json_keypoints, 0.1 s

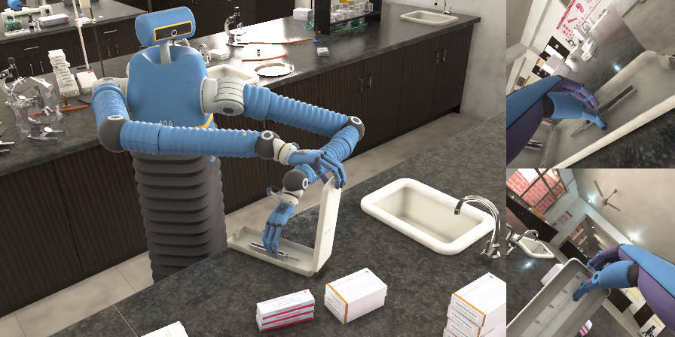R 579 663 332, 28 61 -74, 32 67 67, 40, tips 15 14 144, 23 68 142, 6 69 142, -10 69 137. L 484 467 25, 24 -9 -97, -90 34 -26, 33, tips 15 -18 145, 23 -65 142, 6 -65 142, -11 -66 137. Camera 1879 648 1125, -86 -15 -49, -14 99 -5
{"right": {"points": [544.8, 590.0, 421.5, 569.2, 642.7, 312.3, 588.3, 682.9, 352.4], "thumb": [15.1, 13.7, 144.4], "index": [22.9, 68.2, 142.4], "middle": [5.8, 69.0, 142.3], "ring": [-10.3, 69.4, 137.4]}, "left": {"points": [454.5, 477.5, 141.3, 460.0, 475.9, 18.6, 507.4, 457.8, 32.2], "thumb": [14.9, -17.5, 144.7], "index": [22.7, -64.8, 142.5], "middle": [6.1, -65.3, 142.0], "ring": [-10.6, -65.5, 137.3]}}

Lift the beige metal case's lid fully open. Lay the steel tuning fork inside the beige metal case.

{"right": {"points": [544.6, 590.3, 421.5, 569.2, 642.9, 312.3, 588.3, 683.2, 352.5], "thumb": [15.2, 13.6, 144.3], "index": [22.9, 68.4, 142.5], "middle": [5.8, 68.7, 142.5]}, "left": {"points": [454.5, 477.8, 149.3, 459.3, 476.4, 26.3, 508.3, 457.7, 40.4], "thumb": [15.1, -14.3, 144.4], "index": [22.2, -64.8, 142.5], "middle": [6.1, -65.1, 141.9], "ring": [-10.6, -65.6, 137.2]}}
